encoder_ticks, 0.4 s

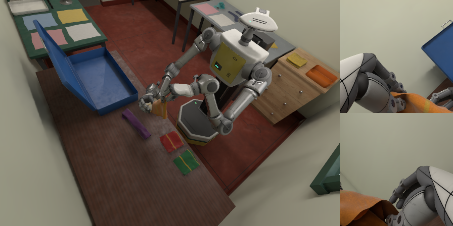R joints 37 17 -33 82 1 8 115, 754 19 1043, 15 98 15, 93 -19 33, 20, tips 16 32 134, 26 70 135, 7 68 136, -11 44 71. L joints 53 20 -21 117 17 -83 31, 713 63 1163, 55 -22 -80, -75 30 -59, 0, tips 16 -37 135, 27 -53 135, 7 -54 136, -11 -45 63. Torso joints 678. Base. Camera 1032 408 1776, -41 -36 -84, -80 58 14
2463,2243,1675,2979,2055,2143,3356,20,16,32,134,26,70,135,7,68,136,-11,44,71,2653,2280,1811,3382,2244,1104,2396,0,16,-37,135,27,-53,135,7,-54,136,-11,-45,63,678,0,0,2048

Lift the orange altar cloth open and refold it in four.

2463,2243,1675,2979,2055,2144,3356,7,17,38,134,26,62,135,7,59,136,-11,43,71,2653,2280,1811,3382,2244,1104,2396,0,17,-45,133,24,-48,133,7,-50,134,-11,-45,63,678,0,0,2048
